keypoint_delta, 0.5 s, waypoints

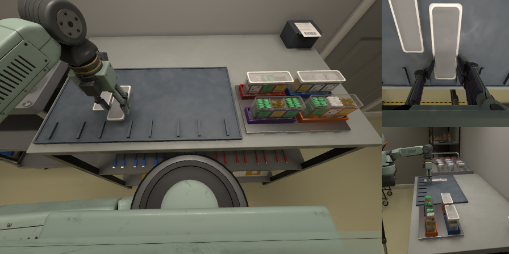R -238 378 294, 0 100 0, 100 0 3, 51. Base. Head -1 60. Camera 433, 0 87 50, 100 0 0

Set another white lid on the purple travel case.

R583438497506499518494500483 B500500500
